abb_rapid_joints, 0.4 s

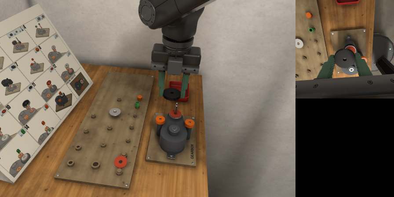R joints -9 33 93 0 54 51, 521 9 119, 0 0 -100, -67 -74 0, 44. Torso joints 495. Camera 128 360 498, 65 -45 -61, -56 -83 2
MoveAbsJ [-9.2,32.9,92.7,0.1,54.1,51.1], vmax, fine, tool0;
g_MoveTo 44.0;
Set_torso [494.8];

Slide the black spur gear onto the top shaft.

MoveAbsJ [-8.8,32.4,96.2,0.0,51.4,50.7], vmax, fine, tool0;
g_MoveTo 34.7;
